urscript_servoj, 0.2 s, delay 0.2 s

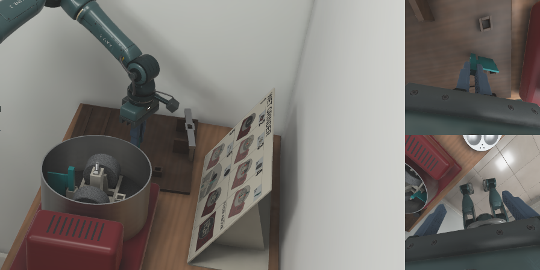R joints 122 11 -85 93 -57 100 -94, 347 20 1169, 0 -1 -100, 0 -100 1, 110. L joints 29 107 -55 100 -79 64 2, 290 569 883, -1 0 -100, 11 -99 0, 11. Torso joints 379. Base. Camera 1137 -524 1907, -42 70 -58, 80 58 12
servoj([2.1338, 0.1985, -1.4768, 1.6256, -1.0021, 1.7388, -1.6421]) # right
rq_move(0) # right
servoj([0.5016, 1.8609, -0.9647, 1.7478, -1.3762, 1.1084, 0.0375]) # left
rq_move(230) # left
set_torso([0.379])
set_base([0.000, 0.000, 0.0000])

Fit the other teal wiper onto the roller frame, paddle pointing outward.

servoj([0.5236, 1.9111, -0.8762, 1.7811, -1.3351, 1.2103, 0.1182]) # left
rq_move(240) # left
